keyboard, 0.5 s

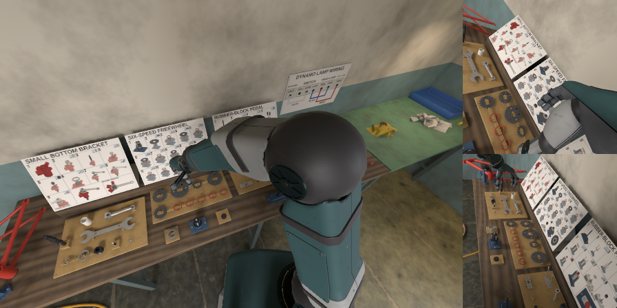R -188 599 386, 0 100 0, -70 0 72, 74, tips 15 2 125, 21 92 126, 4 91 125. Base. Camera 995, 0 77 64, 100 0 0

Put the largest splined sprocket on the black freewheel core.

> f45 s1
